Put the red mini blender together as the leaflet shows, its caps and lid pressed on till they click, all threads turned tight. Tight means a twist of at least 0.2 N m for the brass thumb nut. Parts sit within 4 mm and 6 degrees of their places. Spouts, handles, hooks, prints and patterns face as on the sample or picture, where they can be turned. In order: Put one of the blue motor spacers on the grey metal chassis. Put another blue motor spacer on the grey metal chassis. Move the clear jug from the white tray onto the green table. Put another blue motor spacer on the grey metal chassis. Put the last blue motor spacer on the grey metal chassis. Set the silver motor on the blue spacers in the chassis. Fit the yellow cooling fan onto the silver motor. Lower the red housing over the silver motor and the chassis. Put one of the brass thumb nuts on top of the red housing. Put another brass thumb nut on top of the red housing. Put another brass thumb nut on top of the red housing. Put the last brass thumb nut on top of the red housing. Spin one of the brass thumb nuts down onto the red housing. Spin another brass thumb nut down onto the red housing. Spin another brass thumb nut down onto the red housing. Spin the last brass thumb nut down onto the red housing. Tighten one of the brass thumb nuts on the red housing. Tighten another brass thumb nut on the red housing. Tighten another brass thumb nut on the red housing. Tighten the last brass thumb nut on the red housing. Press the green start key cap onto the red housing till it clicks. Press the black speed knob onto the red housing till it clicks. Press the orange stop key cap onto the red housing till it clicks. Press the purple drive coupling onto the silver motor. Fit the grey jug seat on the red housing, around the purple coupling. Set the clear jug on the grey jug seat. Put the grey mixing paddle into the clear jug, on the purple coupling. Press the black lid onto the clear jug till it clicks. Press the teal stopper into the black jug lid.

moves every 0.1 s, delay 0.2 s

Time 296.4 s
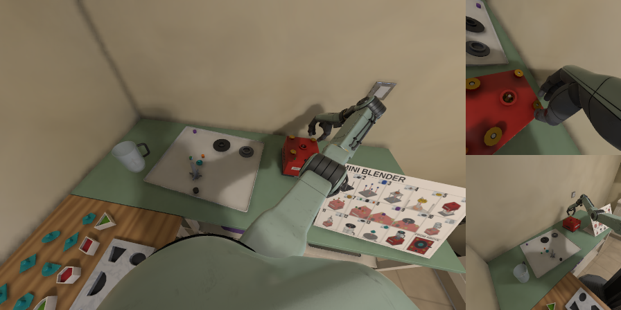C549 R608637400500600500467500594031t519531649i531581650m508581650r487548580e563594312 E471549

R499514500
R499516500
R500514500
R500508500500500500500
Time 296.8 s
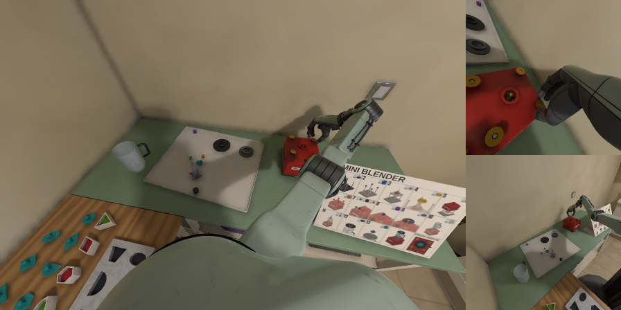C549 R607641400500600500467500594031t519531649i531581650m508581650r487548580e563595312 E471549

hold
hold
Rt500502500i500498500m500498500
Rt500505500i500494500m500495500
Rt500508500i500491500m500492500
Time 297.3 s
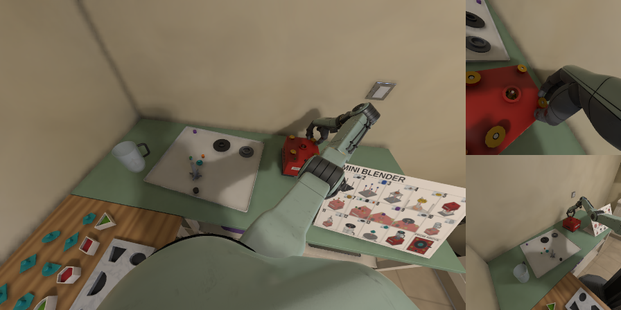C549 R607644400500600500467500594031t519531649i531581650m508581650r487548580e563596312 E471549

Rt500511500i500494500m500490500
Rt501504499i499497499m499497499
Rt502516495i498492497m499493496r500500497
Rt503528488i498486494m499487492r500500496
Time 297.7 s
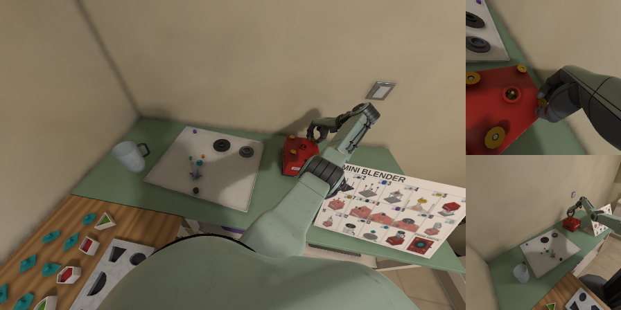C549 R607643400500600500467500594019t519537649i531575651m509576651r487548580e563596312 E471549

Rt504531487i498484494m499485493
Rt503529489i498483495m499484494r500500496
Rt501523492i498487496m500487495
R501500500500501500500t501521493r500500497
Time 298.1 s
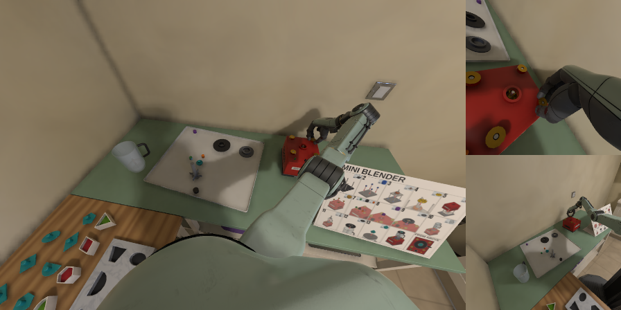C549 R607644400500600500467500594016t520540648i531574649m508576649r487548576e563596312 E471549

R501500500500508500500t502525490i497487495m500486494r500501497
R500500500500515500500t502528489i497485495m499485494r500501497
R500500499500518500500t503532487i497484494m498483493r500501497
R500500500500520500500r500501497
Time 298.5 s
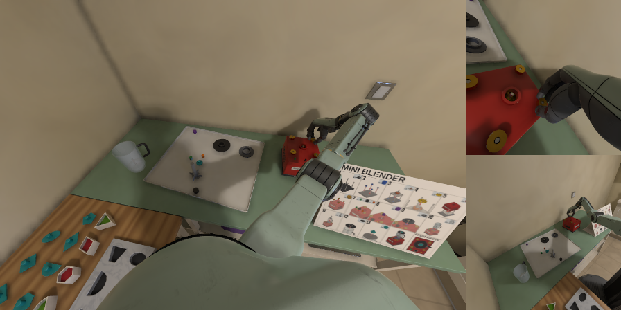C549 R607644400500600500474500597016t519539648i531573650m509576650r487549572e562599311 E471549

R501500500499526500500m499482492
R501500500499532500500r499501498
R500500499500535499500
R500500499500537499500
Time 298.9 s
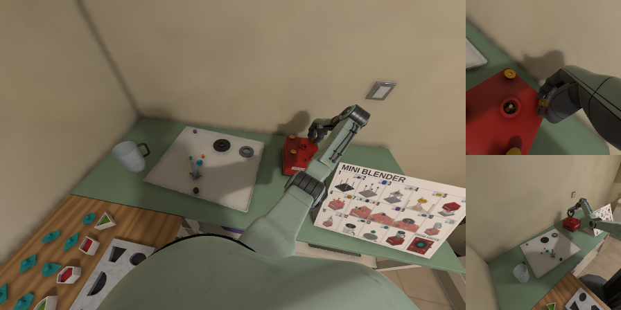C549 R607644400499600500510500600016t518539648i531572649m509576650r487550568e556612309 E471549

R501500499500528500500t506528489i497487496m498483493r500501500
R501500499499512500500t508531487i497486495m498481492
R501500498499503500500i497487495
Rt510532487
